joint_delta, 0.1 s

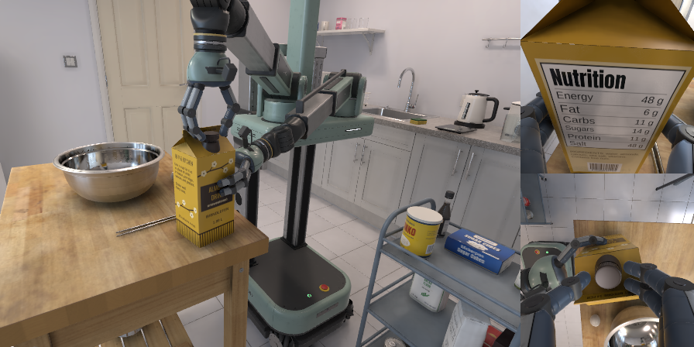R joints 51 108 221 0 -108 34, 435 -645 246, 0 0 -100, 8 -100 0, 40, tips 0 -29 145, 12 27 146, -12 28 146. L joints -62 80 240 76 -17 10, 408 -637 129, 20 -95 -23, -98 -20 0, 88, tips 0 54 146, 12 -51 147, -12 -51 147. Torso joints 684. Camera 985 -902 386, -77 53 -36, 56 83 5

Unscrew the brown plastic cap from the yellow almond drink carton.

R501499500500499498492t500506500i500494500m500494500 L500499500500499502485t500465496i500530497m500530497
